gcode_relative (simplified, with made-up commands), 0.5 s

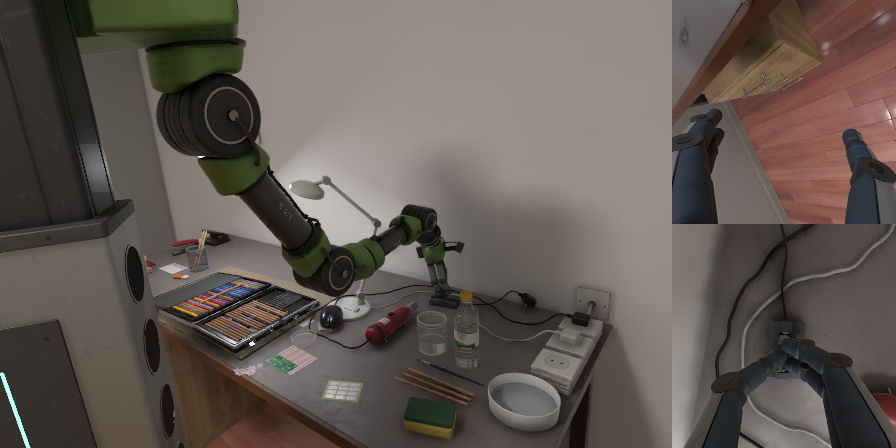R 404 -758 721, -16 -17 -97, -82 57 3, 0, tips 0 -6 145, 12 6 147, -12 6 147. L 689 273 690, 48 0 -88, -88 0 -48, 126, tips 0 75 145, 12 -74 147, -12 -74 147. Camera -607 -263 1252, 94 -19 -28, -22 -97 -9

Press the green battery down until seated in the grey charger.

T1 G91 G1 X-0.3 Y-2.2 Z2.9 A7.0 B-6.8 C-8.3 S30.8
T1 M100 (thumb) 0.0 -17.9 0.1
T1 M100 (index) 0.0 18.0 0.1
T1 M100 (middle) 0.0 17.5 0.1
T2 G91 G1 X0.0 Y-0.4 Z0.1
